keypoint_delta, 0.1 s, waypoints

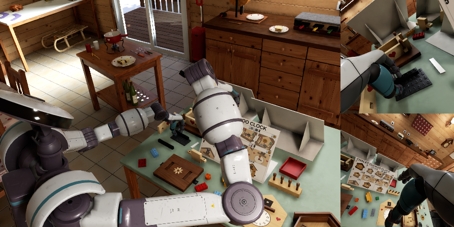R 135 727 1025, 0 100 0, 80 0 60, 119, tips 21 -14 152, 30 130 154, 6 130 155. L -65 1247 1561, 3 100 1, -69 3 -72, 22, tips 21 -36 153, 34 -78 154, 9 -78 153. Base. Camera 1295, -5 58 82, 100 9 0

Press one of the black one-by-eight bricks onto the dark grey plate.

R501500503501500501501499500 L501521499490500494496502501t500499500i500497501m500499501 B500500500
